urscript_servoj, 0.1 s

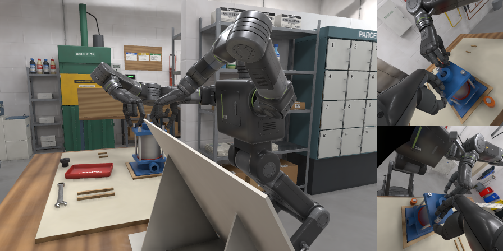R joints 94 16 -69 60 124 -107 -82, 481 -44 188, -8 7 -99, -74 66 11, 19, tips 15 30 124, 24 63 126, 7 64 125, -10 41 66, -21 39 60. L joints 134 32 -108 133 72 -68 92, 390 44 189, 10 -3 -99, -96 26 -10, 19, tips 15 -30 124, 24 -64 125, 6 -64 125, -10 -40 66, -21 -39 59. Torso joints 244. Base. Camera 647 971 343, -35 -92 -16, -93 36 1
servoj([1.6438, 0.2782, -1.2013, 1.0461, 2.1621, -1.8703, -1.4339]) # right
rq_move(204) # right
set_thumb([0.015, 0.030, 0.124]) # right
set_index([0.024, 0.063, 0.126]) # right
set_middle([0.007, 0.064, 0.125]) # right
set_ring([-0.010, 0.041, 0.066]) # right
set_little([-0.021, 0.039, 0.060]) # right
servoj([2.3317, 0.5665, -1.8794, 2.3266, 1.2545, -1.1819, 1.6121]) # left
rq_move(205) # left
set_thumb([0.015, -0.030, 0.124]) # left
set_index([0.024, -0.064, 0.125]) # left
set_middle([0.006, -0.064, 0.125]) # left
set_ring([-0.010, -0.040, 0.066]) # left
set_little([-0.021, -0.039, 0.059]) # left
set_torso([0.244])
set_base([0.000, 0.000, 0.0000])

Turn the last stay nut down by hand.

servoj([1.6442, 0.2741, -1.2014, 1.0411, 2.1622, -1.8770, -1.4405]) # right
rq_move(230) # right
set_thumb([0.015, 0.034, 0.124]) # right
set_index([0.024, 0.058, 0.126]) # right
set_middle([0.007, 0.059, 0.125]) # right
set_little([-0.021, 0.039, 0.059]) # right
servoj([2.3317, 0.5612, -1.8789, 2.3235, 1.2562, -1.1874, 1.6208]) # left
rq_move(226) # left
set_thumb([0.015, -0.034, 0.124]) # left
set_index([0.024, -0.060, 0.125]) # left
set_middle([0.006, -0.060, 0.125]) # left
set_base([0.000, 0.000, -0.0004])
